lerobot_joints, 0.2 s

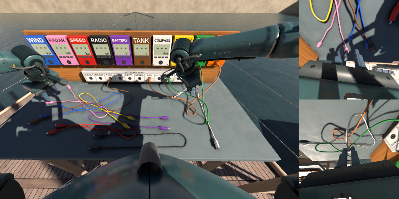R joints 110 27 -114 99 -91 94 -41, 485 -187 112, 13 -42 -90, 95 31 0, 13. L joints 116 66 -125 95 -102 81 -78, 482 467 83, 12 34 -93, -95 31 -1, 31. Torso joints 360. Base. Head 0 46. Camera 110 0 439, 70 0 -72, 0 -100 0
{"right_j1.pos": 110.1, "right_j2.pos": 27.4, "right_j3.pos": -113.6, "right_j4.pos": 98.8, "right_j5.pos": -91.2, "right_j6.pos": 93.9, "right_j7.pos": -40.6, "right_grip.pos": 12, "left_j1.pos": 115.5, "left_j2.pos": 65.8, "left_j3.pos": -124.7, "left_j4.pos": 95.4, "left_j5.pos": -101.8, "left_j6.pos": 81.0, "left_j7.pos": -78.4, "left_grip.pos": 28, "t1.pos": 360.4, "forward.pos": 0.0, "left.pos": 0.0, "turn_left.pos": 0.0, "pan.pos": 0.0, "tilt.pos": 45.9}

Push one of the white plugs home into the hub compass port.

{"right_j1.pos": 110.0, "right_j2.pos": 27.8, "right_j3.pos": -115.6, "right_j4.pos": 101.1, "right_j5.pos": -101.7, "right_j6.pos": 87.4, "right_j7.pos": -56.9, "right_grip.pos": 0, "left_j1.pos": 115.0, "left_j2.pos": 65.8, "left_j3.pos": -125.1, "left_j4.pos": 95.7, "left_j5.pos": -103.0, "left_j6.pos": 81.0, "left_j7.pos": -76.8, "left_grip.pos": 28, "t1.pos": 360.4, "forward.pos": 0.0, "left.pos": 0.0, "turn_left.pos": 0.0, "pan.pos": -0.1, "tilt.pos": 45.9}
